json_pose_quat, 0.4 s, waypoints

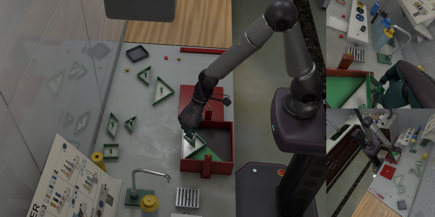R 469 115 173, 1 0 -100, 50 86 0, 3, tips 15 34 124, 16 60 125, 6 45 63, -10 43 56, -22 41 51. Base. Camera 482 1001 1363, 7 -64 -76, -99 -11 0
{"arm": {"position": [0.469, 0.115, 0.173], "rotation": [0.003, 0.261, 0.965, 0.001], "gripper": 0.003, "thumb": [0.015, 0.034, 0.124], "index": [0.016, 0.060, 0.125], "middle": [0.006, 0.045, 0.063], "ring": [-0.010, 0.043, 0.056], "little": [-0.022, 0.041, 0.051]}, "base": [0.000, 0.000, 0.000]}

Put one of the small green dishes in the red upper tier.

{"arm": {"position": [0.376, 0.085, 0.155], "rotation": [-0.002, 0.262, 0.965, 0.001], "gripper": 0.001, "thumb": [0.016, 0.042, 0.122], "index": [0.017, 0.051, 0.123], "little": [-0.021, 0.040, 0.052]}}
